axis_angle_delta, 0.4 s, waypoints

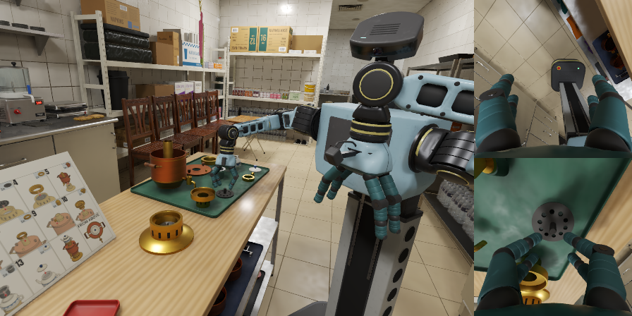R 288 -452 59, 12 13 -99, -75 66 0, 30, tips 19 -23 131, 19 23 131, -19 32 131, -19 -32 131. L 361 195 284, 0 0 -100, 0 -100 0, 112, tips 19 66 131, 19 -66 131, -19 -66 131, -19 66 131. Base. Camera 765 452 510, -48 -82 -31, -87 49 5

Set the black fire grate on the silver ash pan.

right position: 0.0 0.0 -1.7; rotation: 0.97 0.21 0.14 0.1; gripper: 1.9; thumb: 0.0 0.7 -0.1; index: 0.0 -1.1 -0.2; middle: 0.0 -1.6 -0.2; ring: 0.0 1.7 -0.2
left position: 0.0 0.0 0.0
base: 0.0 0.0 0.0
